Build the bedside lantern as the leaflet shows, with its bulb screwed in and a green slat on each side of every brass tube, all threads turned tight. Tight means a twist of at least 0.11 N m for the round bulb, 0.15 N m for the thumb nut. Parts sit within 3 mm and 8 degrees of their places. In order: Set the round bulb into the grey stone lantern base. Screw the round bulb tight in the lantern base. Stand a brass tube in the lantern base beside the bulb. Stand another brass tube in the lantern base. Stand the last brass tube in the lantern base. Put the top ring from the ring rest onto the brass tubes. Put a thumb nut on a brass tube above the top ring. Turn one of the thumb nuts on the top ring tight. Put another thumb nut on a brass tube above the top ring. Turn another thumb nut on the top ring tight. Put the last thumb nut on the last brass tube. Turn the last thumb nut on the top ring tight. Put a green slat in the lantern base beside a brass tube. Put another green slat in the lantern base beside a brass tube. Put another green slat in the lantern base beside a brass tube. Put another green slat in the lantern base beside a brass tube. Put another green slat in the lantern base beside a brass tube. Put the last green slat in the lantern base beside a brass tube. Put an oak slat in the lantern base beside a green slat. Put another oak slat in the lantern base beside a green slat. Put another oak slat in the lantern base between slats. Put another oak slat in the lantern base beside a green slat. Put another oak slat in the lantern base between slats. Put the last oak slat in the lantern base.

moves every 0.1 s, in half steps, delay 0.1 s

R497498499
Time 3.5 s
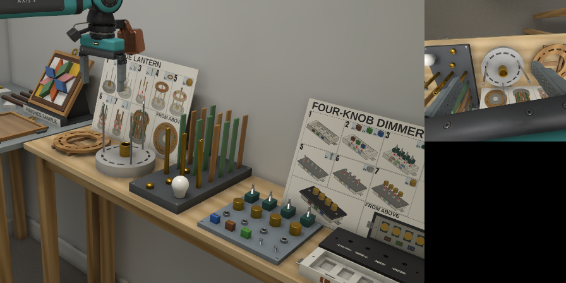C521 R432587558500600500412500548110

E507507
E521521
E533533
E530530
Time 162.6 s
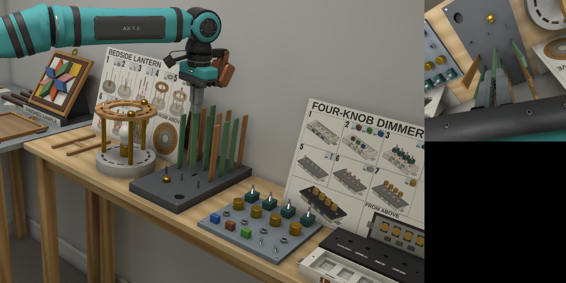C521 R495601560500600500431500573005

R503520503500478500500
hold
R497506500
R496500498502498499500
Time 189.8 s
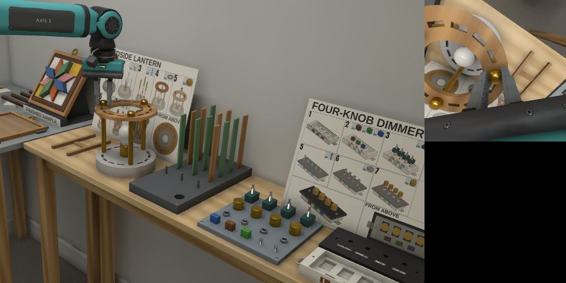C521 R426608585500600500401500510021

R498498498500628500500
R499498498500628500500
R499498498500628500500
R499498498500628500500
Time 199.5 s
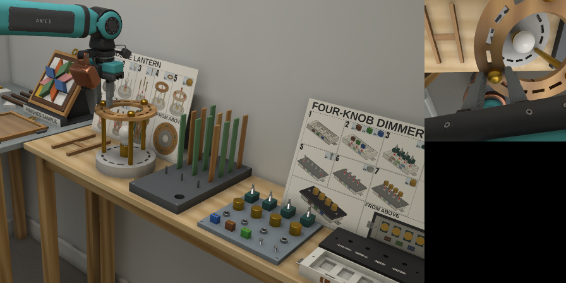C521 R427608585500600500589500455031

R497498499500492500500
R497498499500456500500
R497498499500416500500
R497498499500386500500
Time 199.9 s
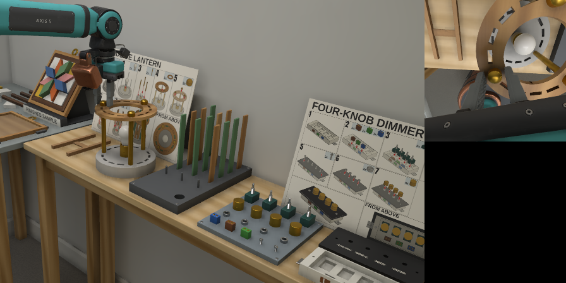C521 R427608586500600500597500476031

R498498499500376500500
R498498498500372500500
R498498498500372500500
R498498499501372498500
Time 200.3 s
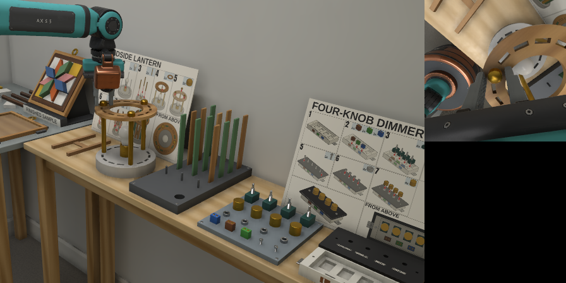C521 R426608586499600500586501551031

R498498499501374498500
R499498499501374499500
R499498498500374500500
R499496498500372500500
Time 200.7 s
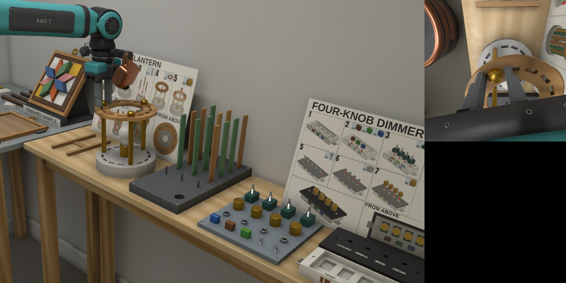C521 R427608586500600500516500599031

R498496499500372500500
R498498498500372500500
R498498498500374500500
R498498499500374500500
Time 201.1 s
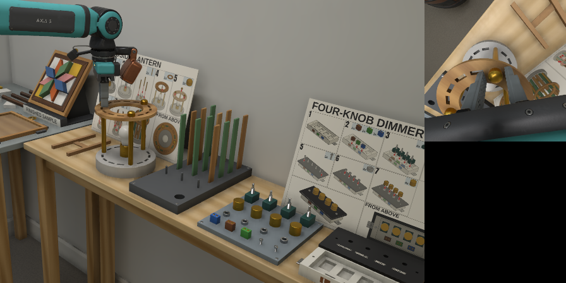C521 R427608586500600499450500586031

R498498499502374501500
R498498499502372501500
R498498497500372500500
R497496499502372499500
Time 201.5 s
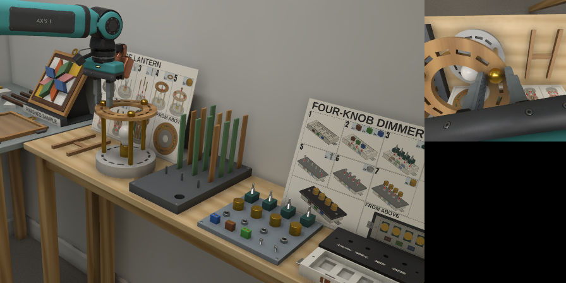C521 R427608585500600500403500526031

R498496499502372499500
R498498498500374500500
R498498498500374500500
R498498499500374500500
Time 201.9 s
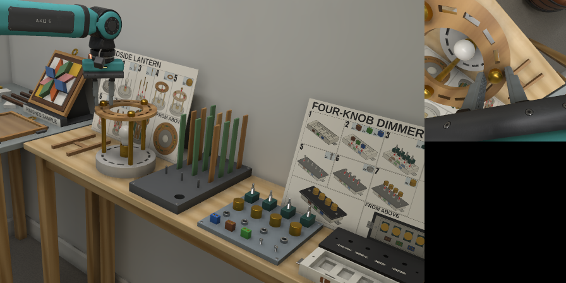C521 R426608585500600500413500451031

R498498499500372500500
R498498499500372500500
R499498498500372500500
R499496498500374500500
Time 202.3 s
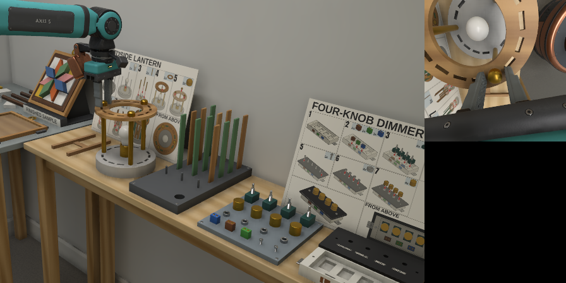C521 R426608585500600500473500404031

R498496501500380500500
R498498500500416500500
hold
R499498498498488500500
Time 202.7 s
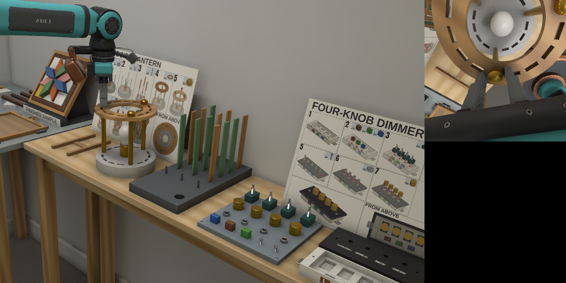C521 R426608586500600501528501404031

R499498498498498499480
hold
hold
hold
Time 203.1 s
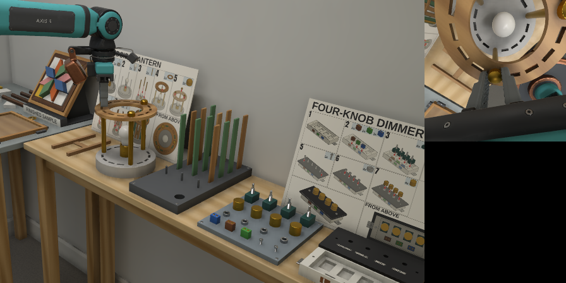C521 R426608586500600500529500404021

R498498499500508500500
R498498499500544500500
R498498499500584500500
R498498498500614500500
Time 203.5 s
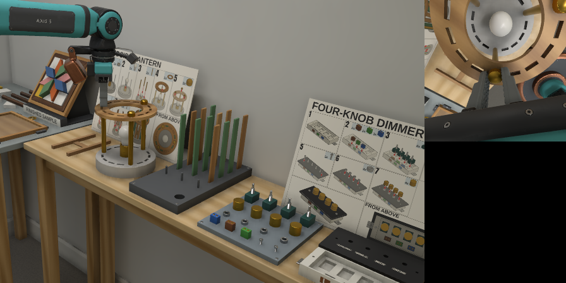C521 R426608586500600500507500400021

R498498498500624500500
R498498498500626500500
R497498499500628500500
R499498498500628500500
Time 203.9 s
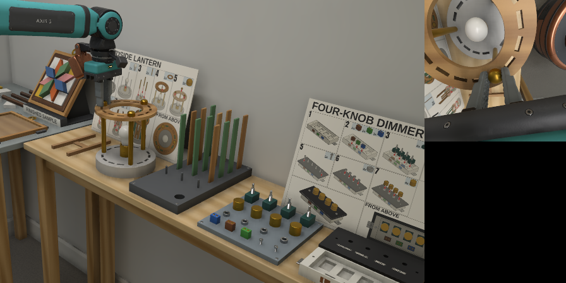C521 R426608585500600500436500423021

R499498498500628500500
R498498499500626500500
R498498499500626500500
R498498499500628500500
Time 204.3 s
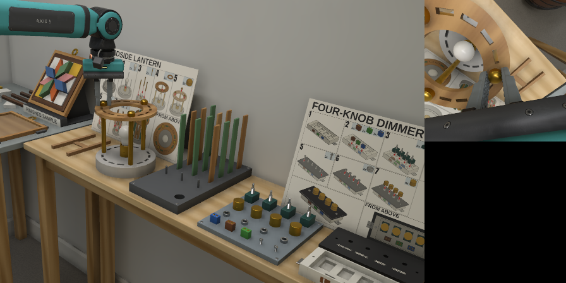C521 R426608585500600500400500491021

R498498500500628500500
R500498500500628500500
R499498498500626500500
R499498498500626500500
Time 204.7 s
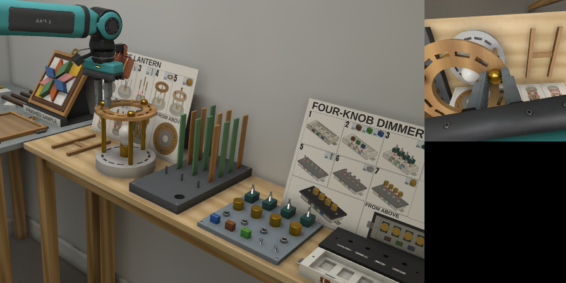C521 R426608585500600500423500564021

R499498498500628500500
R498498499500628500500
R498498499500628500500
R500498500500626500500
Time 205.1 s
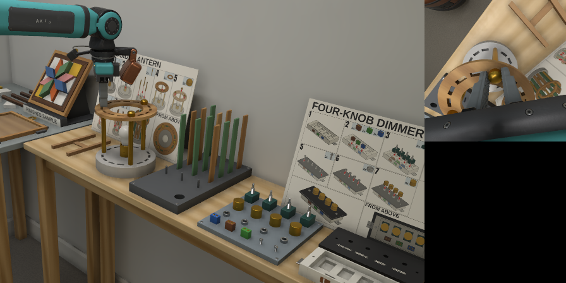C521 R426608586500600500490500600021

R500498498500626500500
R500498498500628500500
R499498498500628500500
R499498498500628500500
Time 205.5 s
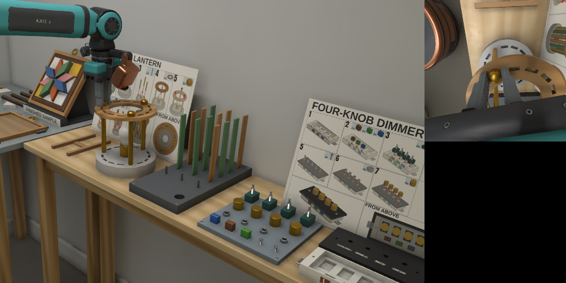C521 R426608586500600500563500578021

R499498498500628500500
R498496499499628502500
R498496499499628502500
R498496499500630500500
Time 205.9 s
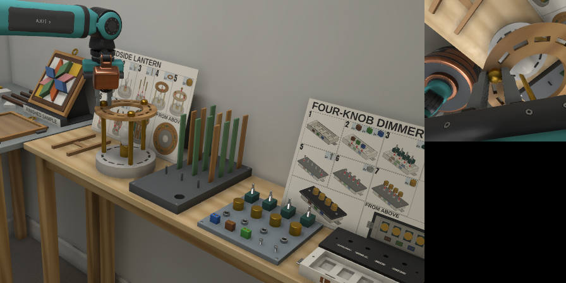C521 R426608585500600500599500511022

R498498500500622500500
R500498498500584500500
R499498498500544500500
hold
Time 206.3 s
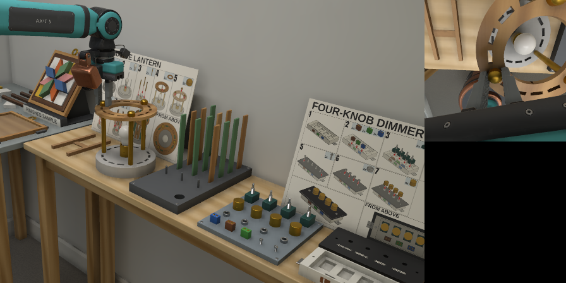C521 R426608586500600500590500457021

hold
hold
R499498498500500500510
R499498498500500500509
hold
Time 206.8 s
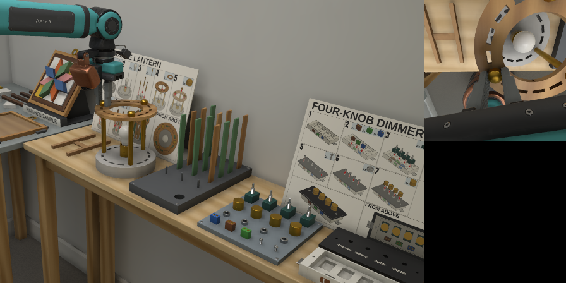C521 R426608585500600500590500455031

hold
R497496499500494500500
R497496499500462500500
R497498499500426500500
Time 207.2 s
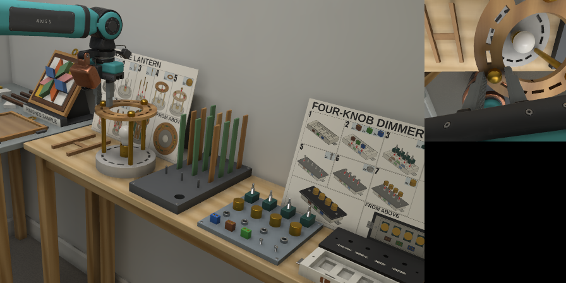C521 R426608585500600500594500467030

R497498499500398500500
R498498499500390500500
R498498498500388500500
R498498498500388500500
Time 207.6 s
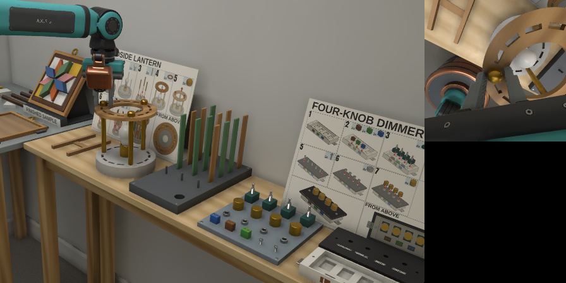C521 R426608585500600500597501524030

R498498500500388498500
R498498499501388498500
R498496499500388500500
R499492499500394500500
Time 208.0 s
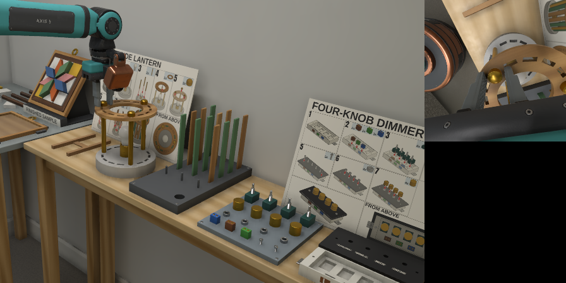C521 R426608586500600500559500580030

R499472498500426500500
R499444498502460499500
R506408500507474495500
R516384503511472490503
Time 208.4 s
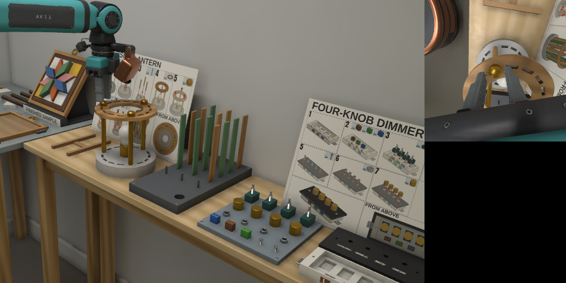C521 R427600586501600501528499596030

R533376505513466488500
R549378509513466487500
R573390511514464485500
R590400513514464484500
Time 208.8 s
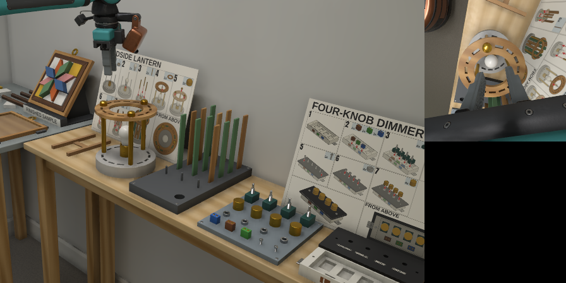C521 R435579587507599510506490599033

R605416513513464483500
R616432514512464482500
R625452515511464481500
R631468517511464479500
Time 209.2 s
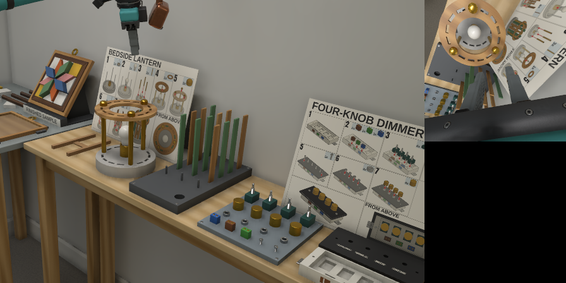C521 R454566590514597519482483597033

R635488518510466479500
R636504517510466478500
R633522516509466478500
R628536516509466476500
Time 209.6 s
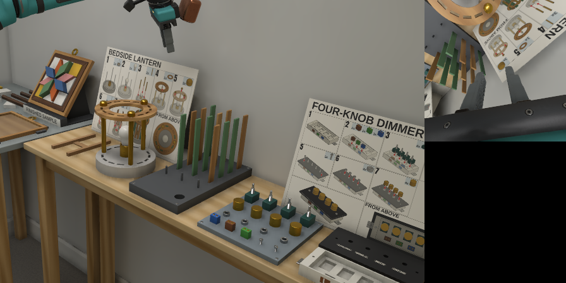C521 R478566593520594528460482590033

R620554516509466475500
R612570515508468475500
R596588511507468474500
R581600512506468473500
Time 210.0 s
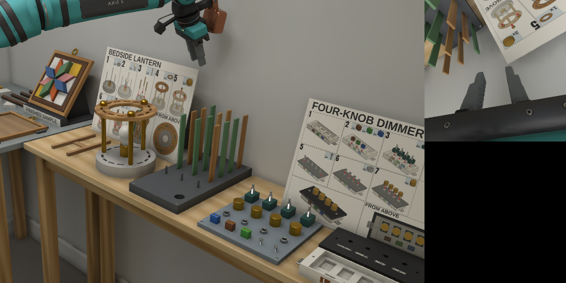C521 R499577596527589537440485578033

R561612509506468472500
R544620507505470473500
R526616502504476476500
R513604502503484483500
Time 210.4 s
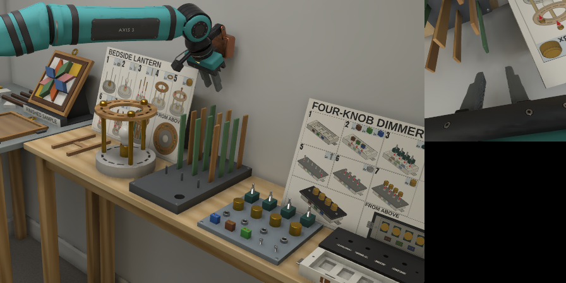C521 R508597598532583546425494565033

R503582500502492490500
R500558500
R497530500
hold
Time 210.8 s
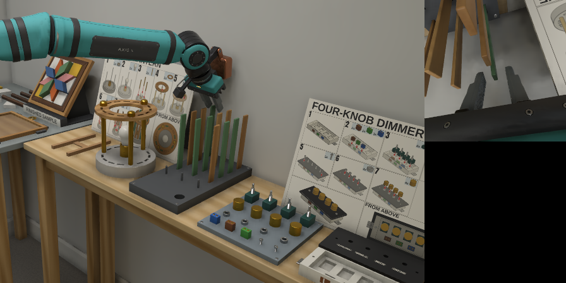C521 R509610598534581547422496563033

hold
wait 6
E491500
E469500
E440500
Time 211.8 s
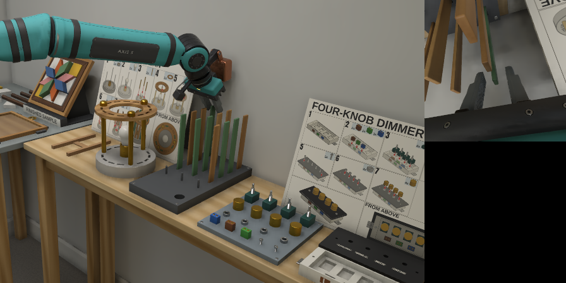C521 R509610598534581547422496563033

E420500
E420500
E442500
hold
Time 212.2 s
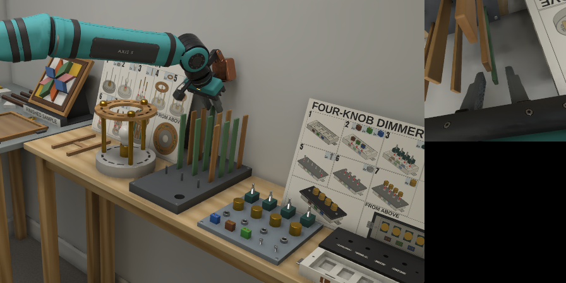C521 R509610598534581547422496563033

hold
hold
hold
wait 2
R496496499500500500467
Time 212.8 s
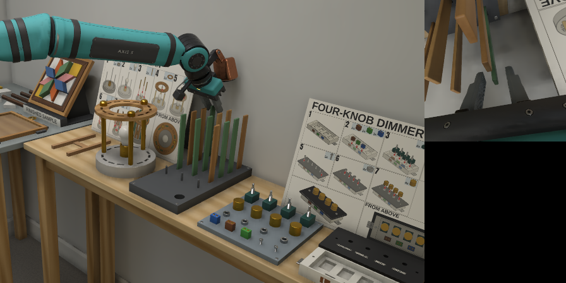C521 R509610598534581547422496563033

hold
hold
hold
R498494499
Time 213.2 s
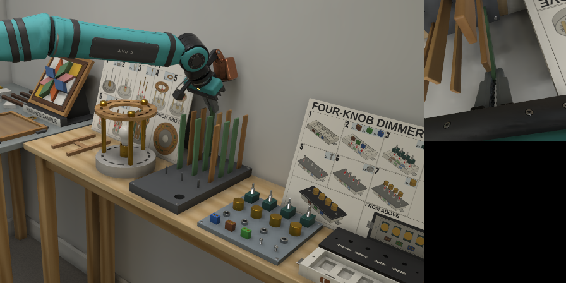C521 R508610598534581547422496563005

R498470499
R498436499
R497400500
R496376499500502500500
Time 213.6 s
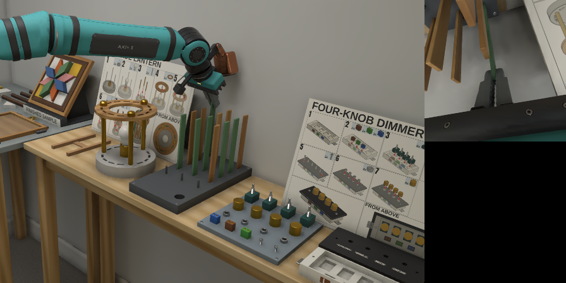C521 R509601598534581547422496563005

R497368498498514503500
R499368494495530506500
R500374493491540508500
R499376494490544508500
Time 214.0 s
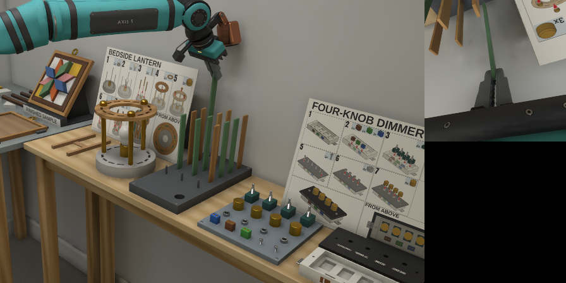C521 R509579597537584540432495573005

R484382495492546507500
R464394495493548505500
R432420495495548502500
R404446497494548500500
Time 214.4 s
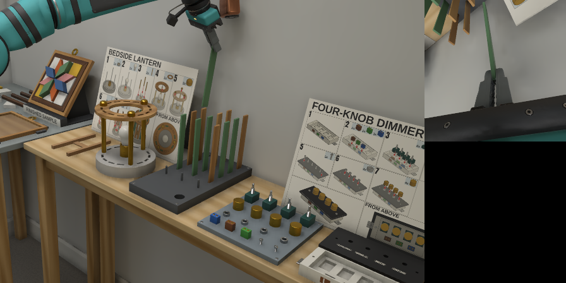C521 R504561596543587525456497590005

R385466499494546498500
R378478500494546497500
R377486500496546498500
R376488499498546496500
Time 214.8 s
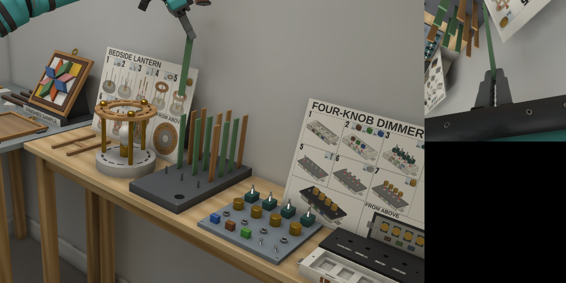C521 R484556596550586509483500598005

R376492500498546494500
R375492500497546492500
R380494500498544490500
R388496501499542488500
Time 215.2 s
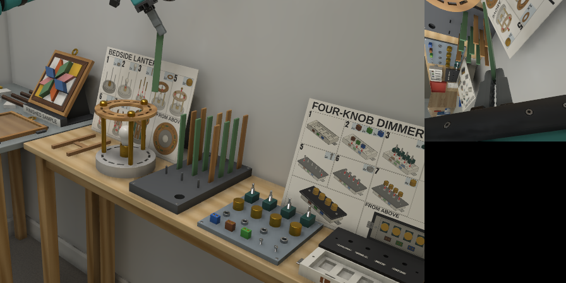C521 R462555597554584493511501599005

R411502499499532490500
R439510500499522494500
R468510498501512497500
hold
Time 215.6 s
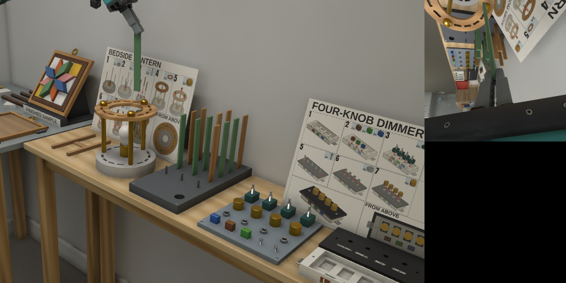C521 R450556597557581485527500596005

hold
hold
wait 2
R499508503
R499520507
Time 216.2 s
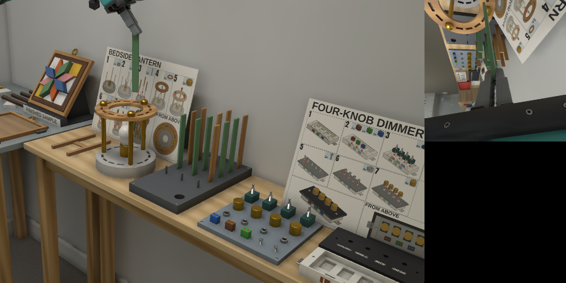C521 R450557597557581484527500596005

R500528509
R500528509
R500524504
R499524503
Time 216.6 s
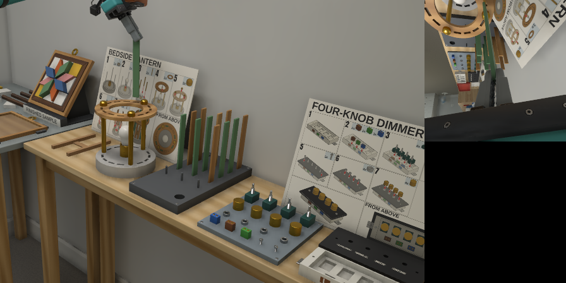C521 R450562599557581484527500596005

R497522499
R497518499
R497512499
R499504498
